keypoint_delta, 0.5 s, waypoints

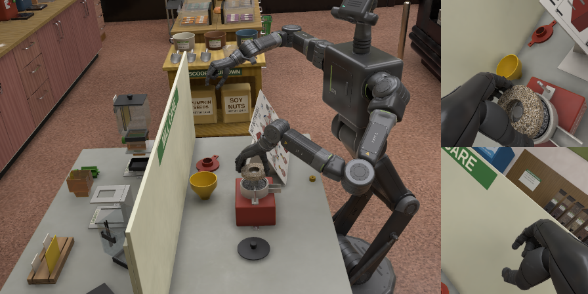R -84 772 1873, -46 87 -20, -80 -50 -34, 22, tips 15 21 124, 15 73 125, 7 43 74, -10 40 66, -22 39 60. L 66 945 1440, 1 100 -2, 85 -2 -53, 91, tips 15 6 124, 21 -100 125, 4 -100 125, -12 -95 122, -27 -96 107. Base. Camera 1133, -3 50 86, 100 7 0

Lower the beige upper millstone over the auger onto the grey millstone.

R500500500504502502497498499t500500500i500500500m500500500r500500499l500500500 L503534504480501496505500480t500467501i499520503m500511500r500504501l500499500 B500500500
